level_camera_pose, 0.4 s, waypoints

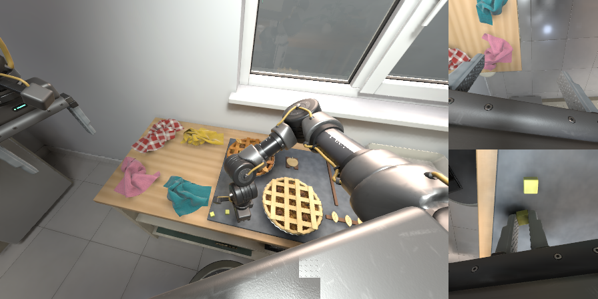R 58 701 244, 0 100 0, -21 0 98, 17. L -337 264 230, 0 100 1, -49 0 -87, 110. Base. Head -16 50. Camera 733, 0 77 64, 100 0 0
R515675311500600500479500598017 L416566307500600501451500413110 B500500500 E500500

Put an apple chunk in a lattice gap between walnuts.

R515673311500600500479500598015 E500499
